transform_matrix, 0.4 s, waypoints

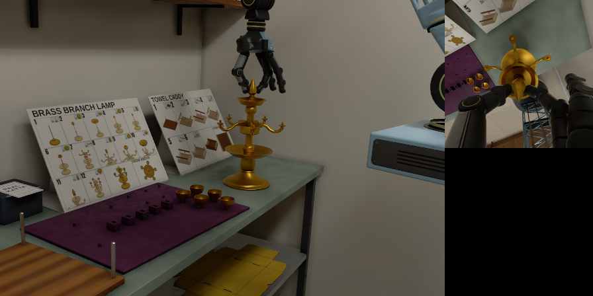R 699 -1 328, 0 -1 -100, -33 -95 1, 23, tips 0 -25 175, 30 99 175, 0 21 177, -30 95 176. Camera -275 1194 476, 66 -72 -23, -73 -68 5
matrix: 0.945 -0.327 0.001 0.699 -0.327 -0.945 -0.006 -0.001 0.003 0.006 -1.000 0.328; gripper: 0.023; thumb: 0.000 -0.025 0.175; index: 0.030 0.099 0.175; middle: 0.000 0.021 0.177; ring: -0.030 0.095 0.176

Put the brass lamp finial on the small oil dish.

matrix: 0.533 -0.846 -0.011 0.699 -0.846 -0.533 -0.009 -0.001 0.001 0.014 -1.000 0.330; gripper: 0.009; thumb: 0.000 -0.001 0.165; middle: 0.000 -0.014 0.159
